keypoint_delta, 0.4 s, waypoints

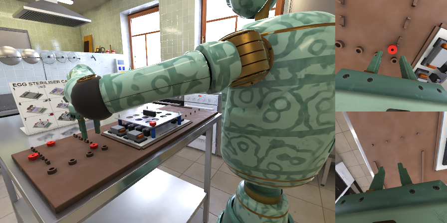R 135 159 1114, 0 100 0, -60 0 -80, 34. L -297 235 589, 1 100 0, 52 -1 85, 44. Base. Camera 323, -1 26 97, 100 3 0

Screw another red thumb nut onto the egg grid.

R501500501499501499499500499 L501516504505500500491500500 B500500500
